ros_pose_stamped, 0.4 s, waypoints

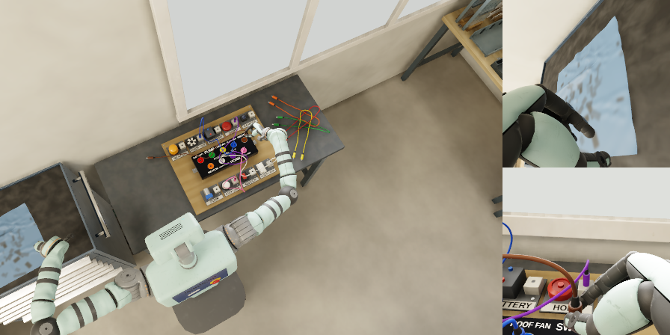R 508 -524 944, 20 65 -73, 95 -30 0, 1, tips 15 29 104, 13 48 106, 5 38 53. L 361 498 1062, -16 20 -97, -77 -64 0, 10, tips 13 -24 104, 13 -56 105, 5 -36 62. Base. Camera -149 -45 2694, 26 -22 -94, -48 -88 7
right_pose: {position: {x: 0.5082, y: -0.5236, z: 0.9442}, orientation: {x: -0.750, y: -0.552, z: -0.293, w: 0.216}}
right_gripper: {position: 0.0012}
right_thumb: {thumb_x: 0.0146, thumb_y: 0.0294, thumb_z: 0.1039}
right_index: {index_x: 0.0133, index_y: 0.0485, index_z: 0.1059}
right_middle: {middle_x: 0.0053, middle_y: 0.0377, middle_z: 0.0529}
left_pose: {position: {x: 0.3605, y: 0.4984, z: 1.0623}, orientation: {x: -0.898, y: 0.420, z: 0.116, w: 0.057}}
left_gripper: {position: 0.0099}
left_thumb: {thumb_x: 0.0132, thumb_y: -0.0236, thumb_z: 0.1040}
left_index: {index_x: 0.0126, index_y: -0.0560, index_z: 0.1051}
left_middle: {middle_x: 0.0055, middle_y: -0.0362, middle_z: 0.0625}
base: {forward: 0.0000, left: 0.0000, turn_left: 0.000}

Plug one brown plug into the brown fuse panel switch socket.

right_pose: {position: {x: 0.5092, y: -0.5218, z: 0.9422}, orientation: {x: -0.751, y: -0.552, z: -0.291, w: 0.215}}
right_gripper: {position: 0.0000}
right_thumb: {thumb_x: 0.0146, thumb_y: 0.0383, thumb_z: 0.1009}
right_index: {index_x: 0.0152, index_y: 0.0375, index_z: 0.1019}
left_pose: {position: {x: 0.3608, y: 0.4997, z: 1.0614}, orientation: {x: -0.899, y: 0.419, z: 0.116, w: 0.059}}
left_thumb: {thumb_x: 0.0131, thumb_y: -0.0234, thumb_z: 0.1040}
left_index: {index_x: 0.0135, index_y: -0.0554, index_z: 0.1055}
left_middle: {middle_x: 0.0055, middle_y: -0.0362, middle_z: 0.0627}
base: {forward: 0.0000, left: 0.0003, turn_left: 0.000}
